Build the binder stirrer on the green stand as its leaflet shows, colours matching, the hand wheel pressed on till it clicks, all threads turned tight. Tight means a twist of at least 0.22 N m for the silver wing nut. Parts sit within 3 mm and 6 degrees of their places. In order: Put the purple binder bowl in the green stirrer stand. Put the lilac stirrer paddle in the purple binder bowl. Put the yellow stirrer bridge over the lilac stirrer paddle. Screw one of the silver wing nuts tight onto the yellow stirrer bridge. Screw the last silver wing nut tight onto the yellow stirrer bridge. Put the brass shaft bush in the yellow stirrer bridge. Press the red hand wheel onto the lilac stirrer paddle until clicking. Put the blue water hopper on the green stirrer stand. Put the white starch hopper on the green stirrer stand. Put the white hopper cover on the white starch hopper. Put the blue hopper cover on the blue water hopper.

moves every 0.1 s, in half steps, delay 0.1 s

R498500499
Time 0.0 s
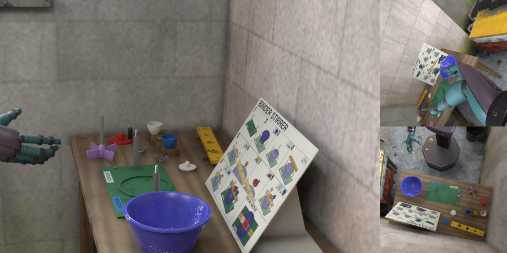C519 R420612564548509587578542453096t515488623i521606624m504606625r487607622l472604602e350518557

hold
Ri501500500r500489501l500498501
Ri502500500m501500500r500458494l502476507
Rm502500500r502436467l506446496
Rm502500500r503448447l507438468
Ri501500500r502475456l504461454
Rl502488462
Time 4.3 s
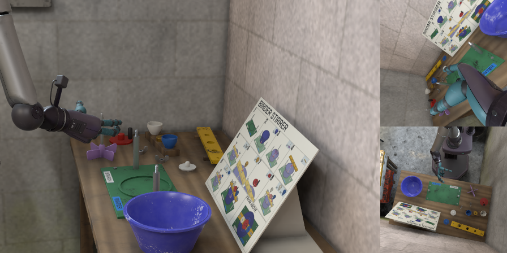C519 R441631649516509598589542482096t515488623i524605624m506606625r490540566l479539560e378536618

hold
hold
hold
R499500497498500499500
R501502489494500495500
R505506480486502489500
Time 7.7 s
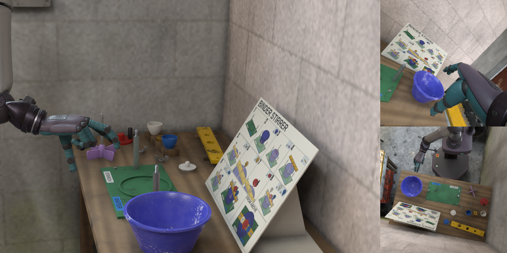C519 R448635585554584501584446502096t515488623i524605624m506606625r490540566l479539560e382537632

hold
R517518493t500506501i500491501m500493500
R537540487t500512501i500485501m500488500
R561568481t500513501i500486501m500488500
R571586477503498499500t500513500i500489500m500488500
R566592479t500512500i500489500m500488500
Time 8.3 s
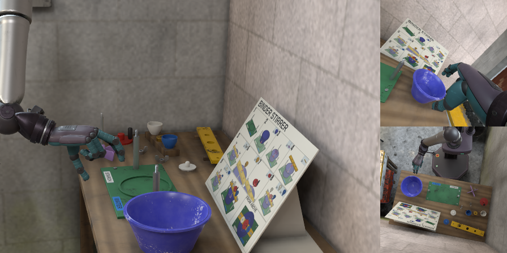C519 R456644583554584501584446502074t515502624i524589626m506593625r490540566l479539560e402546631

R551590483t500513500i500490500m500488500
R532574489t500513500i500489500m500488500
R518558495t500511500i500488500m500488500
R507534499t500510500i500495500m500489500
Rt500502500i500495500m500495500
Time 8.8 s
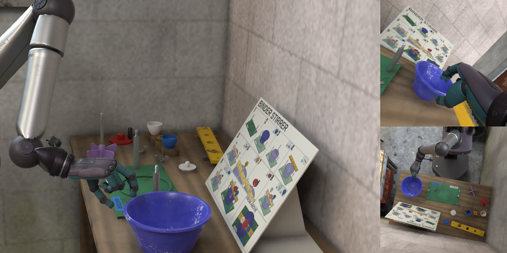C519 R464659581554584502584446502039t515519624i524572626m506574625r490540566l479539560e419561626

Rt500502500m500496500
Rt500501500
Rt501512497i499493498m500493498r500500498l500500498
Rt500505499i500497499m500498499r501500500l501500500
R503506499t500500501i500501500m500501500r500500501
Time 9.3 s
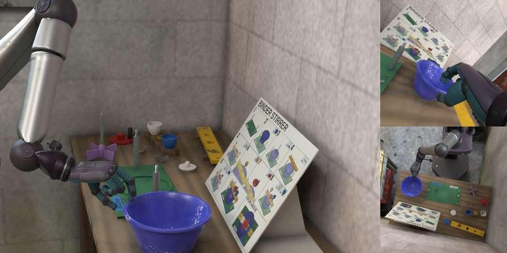C519 R464660581554584502584446502024t516528623i523567624m506567624r490540565l479539559e420561626

R507518499498500499500t499495502r500500501l500500501
R513532500
R515542501t500499500
R513542500
R509538500
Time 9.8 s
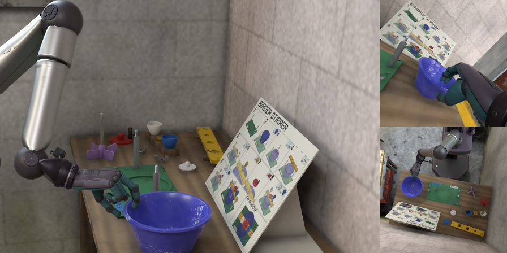C519 R467666581555584502584445503032t515523625i523570625m506570625r490540566l478539560e425567624

R504526500
R502514501
R500504500
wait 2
Rt500506500i500495500m500496500
R499500502
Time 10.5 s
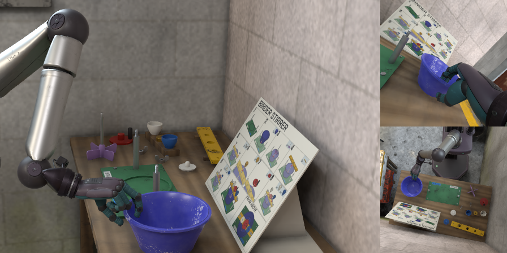C519 R468670581555584501584445503032t515523625i523570625m506570625r490540566l478539560e427570623

R499502502i500495500m500496500
Rt500505500i500495500m500496500
Rt500504500i500495500m500496500
Rt500504500i500495500m500496500
Rt500505500i500495500m500495500
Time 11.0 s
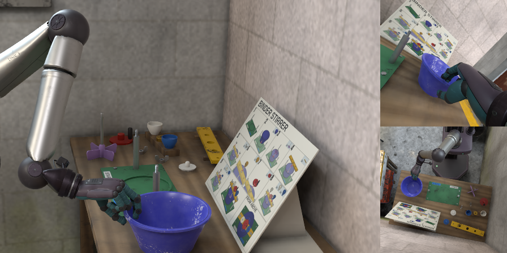C519 R468670581555584502584445503016t515532625i523562625m506563625r490540566l478539560e427570623

Rt500505500i500495500m500496500
Rt500505500i500495500m500495500
Rt500505500i500494500m500495500
Rt500505500i500494500m500495500
Rt500505500i500499500m500495500
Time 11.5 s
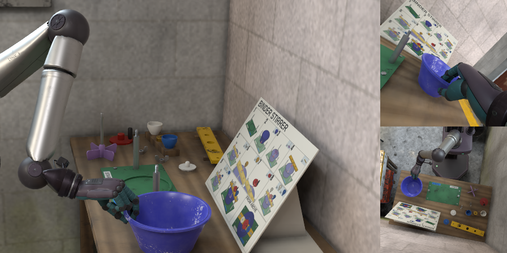C519 R468670581555584501584445503002t515538625i524555626m506556625r490540566l478539560e427570623

Rt500500499m500495500
R498500499t502518493i498490496m500494496r500500499l501500499
Rt504533483i495481492m499486491r500500497l501500497
Rt506544473i494475488m498481487
R506490501500498500500i492477488r500500497
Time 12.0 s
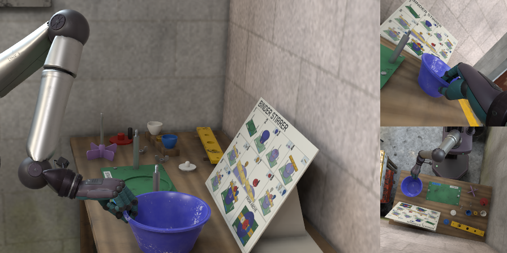C519 R468670581555584501584445502000t516540624i528551625m506553625r490540564l479539558e427570623

R516478503500494500500t507543473i491481490m498480487r500500497l501500497
R538460509500488500500i493480489
R559446520499482497500i494479489r500500497
R575436539499474497500r500500497l500500498
R579428561499468497500
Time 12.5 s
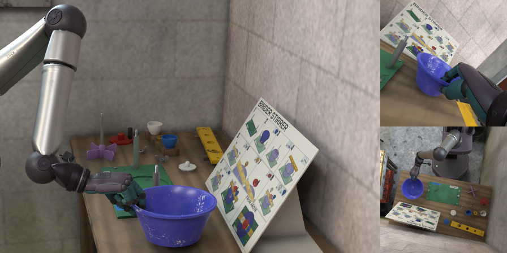C519 R475664583554584506583445509000t514541624i524551625m506554625r490540560l479539554e424565627

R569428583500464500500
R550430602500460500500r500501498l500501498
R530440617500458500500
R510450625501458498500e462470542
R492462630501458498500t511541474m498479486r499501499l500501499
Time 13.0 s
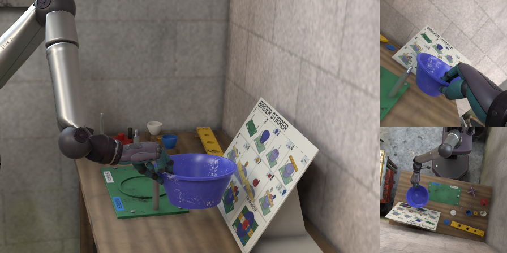C519 R487650603550584520578446532000t511542623i524551625m506555625r491541557l479540552e415557635

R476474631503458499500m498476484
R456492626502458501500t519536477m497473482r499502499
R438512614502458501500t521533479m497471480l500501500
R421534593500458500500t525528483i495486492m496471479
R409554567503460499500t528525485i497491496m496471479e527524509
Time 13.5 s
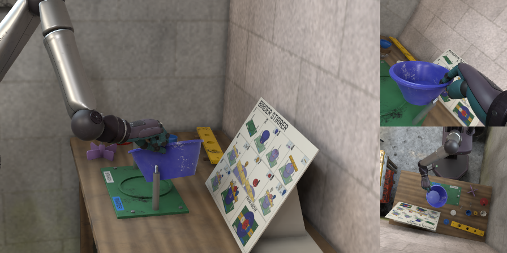C519 R480648631542584535565446554000t499557615i520538619m508555625r490542556l478541551e409553641

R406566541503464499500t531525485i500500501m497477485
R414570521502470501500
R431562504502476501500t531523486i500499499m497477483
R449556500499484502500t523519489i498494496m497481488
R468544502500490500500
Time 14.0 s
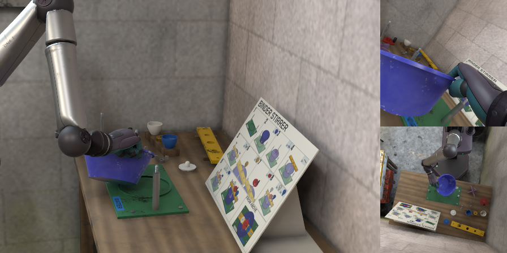C519 R462660637533583544550445567000t493561612i519535618m507550622r490543556l478542551e418561639

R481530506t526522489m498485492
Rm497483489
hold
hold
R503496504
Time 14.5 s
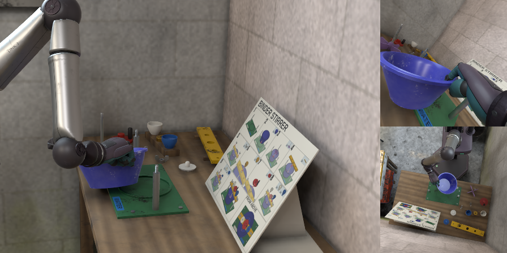C519 R459663637532583546548444567000t494562611i518532617m508551623r490543556l478542551e420563638

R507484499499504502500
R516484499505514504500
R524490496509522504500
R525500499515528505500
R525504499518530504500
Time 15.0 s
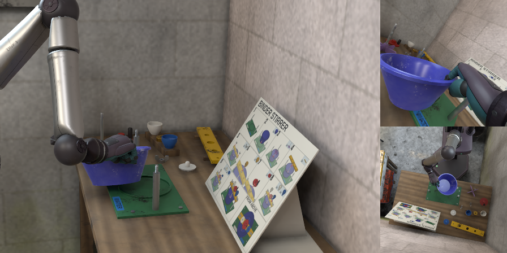C519 R463662638533582546554443562000t494562612i518532617m508551623r490543556l478542551e419561638

R522510500518532504500
R520512501517532502500
R519514503517532502500
R519514503518532500500
R519516503520530501500
